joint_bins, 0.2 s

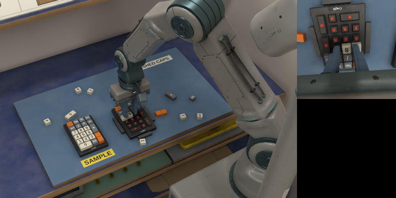R joints -39 32 -21 118 20 33 5, 473 164 54, 1 0 -100, 3 100 0, 22. Torso joints 516. Camera -366 642 1104, 58 -38 -72, -52 -85 3

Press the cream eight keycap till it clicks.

127 126 127 128 127 130 129 73 128
